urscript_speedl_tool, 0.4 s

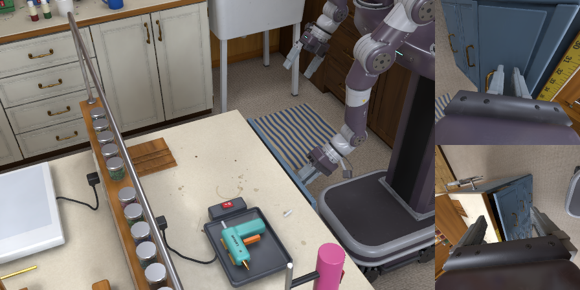R 237 871 1425, -52 82 -24, 76 57 31, 94. L 211 1076 1086, -72 65 -23, -60 -76 -24, 20. Base. Camera 1780, -3 64 77, 100 4 0

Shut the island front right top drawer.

speedl(in_tool([0.000, -0.001, 0.001, 0.00, 0.00, 0.00]), a=5) # right
rq_move(0) # right
speedl(in_tool([0.003, 0.025, 0.035, -0.08, 0.00, 0.00]), a=5) # left
rq_move(202) # left
set_base([0.000, 0.000, 0.000])
